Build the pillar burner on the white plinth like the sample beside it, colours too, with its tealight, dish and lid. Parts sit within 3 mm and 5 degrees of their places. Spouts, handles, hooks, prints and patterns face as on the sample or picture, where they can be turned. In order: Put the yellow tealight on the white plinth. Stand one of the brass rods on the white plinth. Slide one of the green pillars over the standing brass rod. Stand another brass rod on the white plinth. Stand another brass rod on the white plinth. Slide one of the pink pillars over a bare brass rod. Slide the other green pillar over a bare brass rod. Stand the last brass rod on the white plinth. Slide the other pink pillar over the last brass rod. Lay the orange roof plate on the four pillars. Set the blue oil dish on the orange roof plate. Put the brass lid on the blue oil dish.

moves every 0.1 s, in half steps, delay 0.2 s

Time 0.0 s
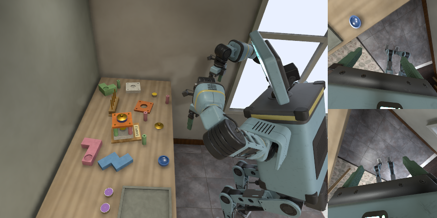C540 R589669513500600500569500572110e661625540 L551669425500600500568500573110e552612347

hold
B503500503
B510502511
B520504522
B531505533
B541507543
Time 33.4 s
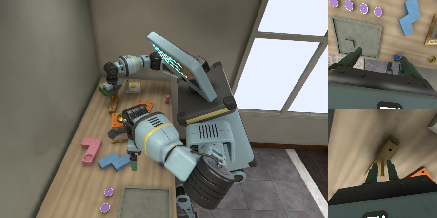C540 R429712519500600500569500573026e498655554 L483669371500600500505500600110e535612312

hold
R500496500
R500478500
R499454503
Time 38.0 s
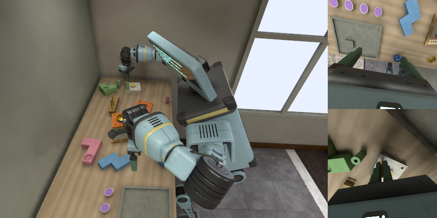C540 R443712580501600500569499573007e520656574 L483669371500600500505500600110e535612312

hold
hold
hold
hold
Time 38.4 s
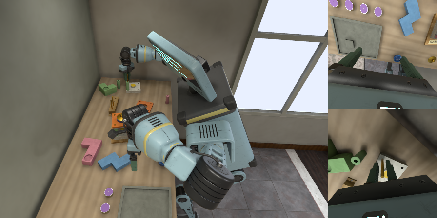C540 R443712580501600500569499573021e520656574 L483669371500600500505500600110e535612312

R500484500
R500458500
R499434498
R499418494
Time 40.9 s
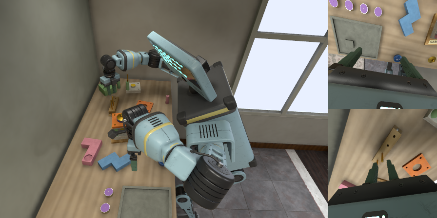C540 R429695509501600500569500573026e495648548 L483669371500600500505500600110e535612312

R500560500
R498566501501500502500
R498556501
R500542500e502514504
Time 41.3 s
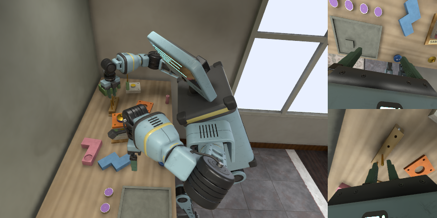C540 R429702509501600500569500573026e495652549 L483669371500600500505500600110e535612312

R502524499
hold
hold
R500500500500500500474
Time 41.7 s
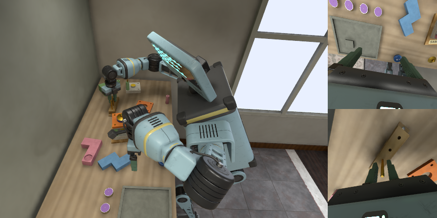C540 R429712509500600500569500573026e495656550 L483669371500600500505500600110e535612312

hold
hold
hold
hold
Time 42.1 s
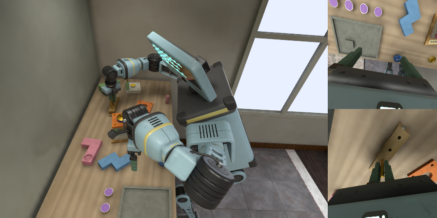C540 R429712509500600500569500573008e495656550 L483669371500600500505500600110e535612312

hold
R500494500
R500474500
R501452502
R511440512
R527440527
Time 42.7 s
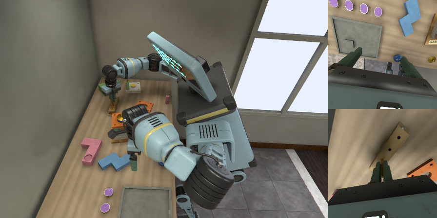C540 R429710509500600500569500573007e495655550 L483669371500600500505500600110e535612312

R550450549e542478552
R567464569e560482570
R572478580499500498500e571494574
R570486585e576504569
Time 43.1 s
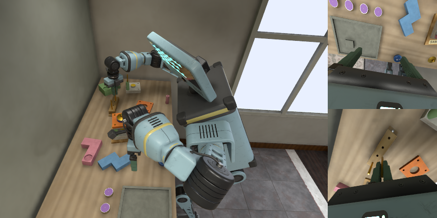C540 R435697515499600500569500573007e500650556 L483669371500600500505500600110e535612312

R566494590e577508562
R559496593e577508555
R551498600e576508547
R541500603e568508537
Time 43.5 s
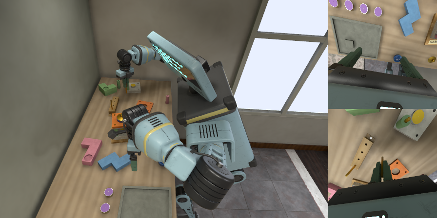C540 R450694533500600500569500573007e516650571 L483669371500600500505500600110e535612312

R533504604e560508530
R526506608
R518512610
R512520606
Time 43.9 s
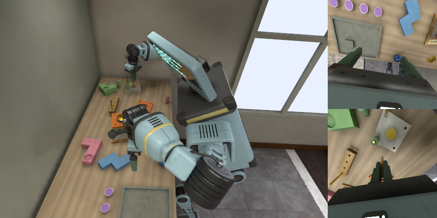C540 R460694555500600499569500573007e532652580 L483669371500600500505500600110e535612312

R508528590
R505536572
R501536542
R500532518
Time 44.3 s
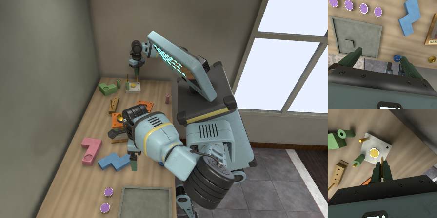C540 R463698577500600499569500573007e539654583 L483669371500600500505500600110e535612312

R500518504
hold
hold
hold
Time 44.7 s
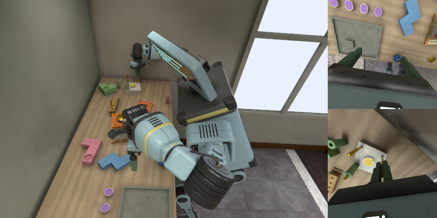C540 R463705583500600500569500573007e540656583 L483669371500600500505500600110e535612312

hold
R500502500
R498508501
R499510503
R500510500
R500512500
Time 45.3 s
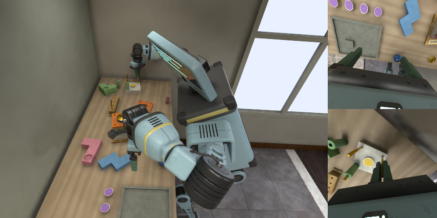C540 R463705583500600500569500573007e540656583 L483669371500600500505500600110e535612312

R500512500
R500510500
R500510500
R500510500
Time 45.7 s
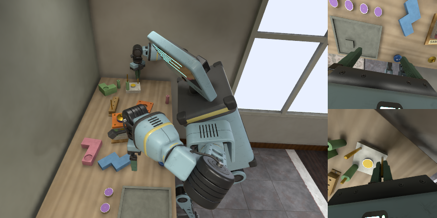C540 R463708583500600500569500573007e540657583 L483669371500600500505500600110e535612312

R500512500
R500512500
R500510500
R500510500
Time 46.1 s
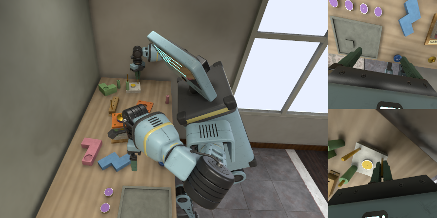C540 R463710583500600500569500573007e540657583 L483669371500600500505500600110e535612312

R500512500
R500508500
R500500500
hold
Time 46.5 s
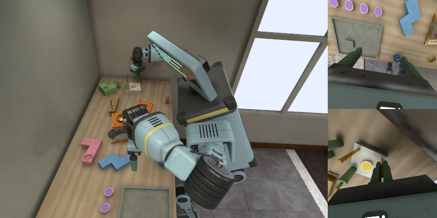C540 R463712583500600500569500573007e540658583 L483669371500600500505500600110e535612312

hold
hold
hold
hold
R500500500500500500514
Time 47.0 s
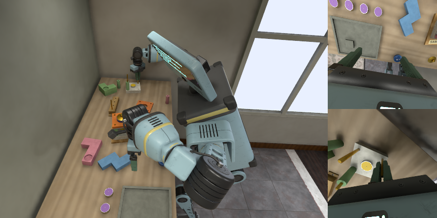C540 R463712583500600500569500573007e540658583 L483669371500600500505500600110e535612312

hold
hold
hold
R500496500
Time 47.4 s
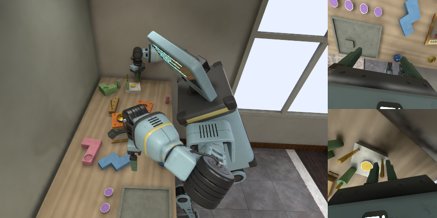C540 R463712583500600500569500573021e540658583 L483669371500600500505500600110e535612312

R500476500
R500452500
R499432498
R501424493
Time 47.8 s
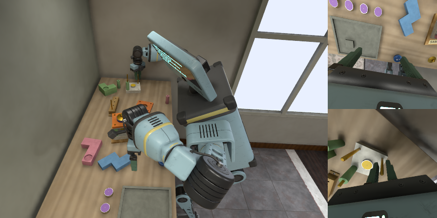C540 R463708583500600500569500573021e540657583 L483669371500600500505500600110e535612312

R508436471
R514454444
R520472420
R521482404500500500520
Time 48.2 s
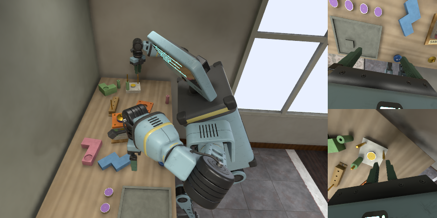C540 R464694579500600500569500573021e540654583 L483669371500600500505500600110e535612312

R522494399e497492499
R523500396499500498522e490492498
R523502396e482496496
R523506396e474498493
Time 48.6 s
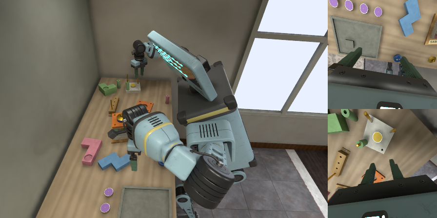C540 R469690558500600500569500573047e540653583 L483669371499600500505500600110e535611312

R523506396e468496490
R523508396e462494488
R523510396e455494482
R523510396e449492479
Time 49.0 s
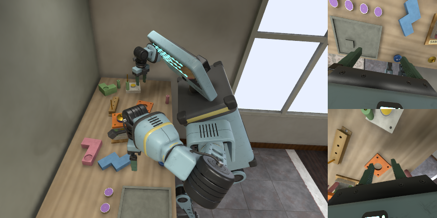C540 R474692536500600500569500573048e535652581 L483669371500600500505500600110e535611312

R522514397e443494473
R522514399e440494466
R522518399e434492459
R521522400
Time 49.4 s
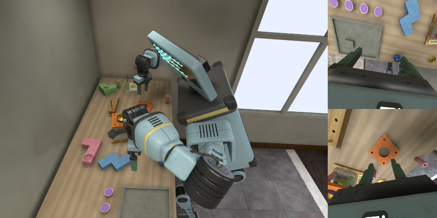C540 R478694513500600500569500573048e524651576 L483669371500600500505500600110e535611312

R521528404
R519534414
R515538436
R508538462
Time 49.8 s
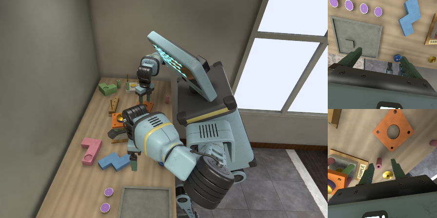C540 R483699492500600500569500573048e510650566 L483669371500600500505500600110e535611312

R503524485
hold
hold
hold
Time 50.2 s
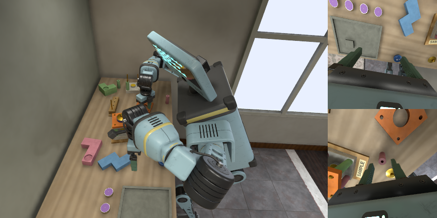C540 R485706485501600500569500573048e503653560 L483669371500600500505500600110e535612312

R500520500
R500542500
R500550500e499520498
R499546498e499516503
R499538498499500503500
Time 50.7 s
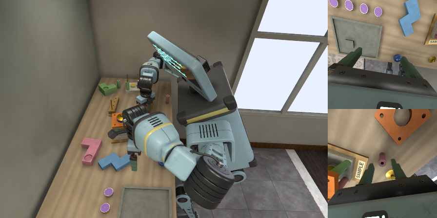C540 R485710485501600500569500573048e503656560 L483669371500600500505500600110e535612312

R500526500
R498512501
hold
R500500500
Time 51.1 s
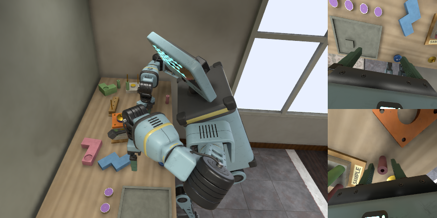C540 R484718485500600500569501573048e503659560 L483669371500600500505500600110e535612312

R500498500500500500469
hold
hold
hold
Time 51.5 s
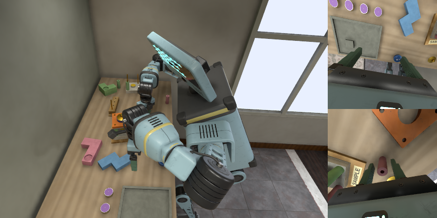C540 R485719485500600500569500573040e503660560 L483669371500600500505500600110e535612312

R500498500
R497480504
R495460512
R486448534500500500490
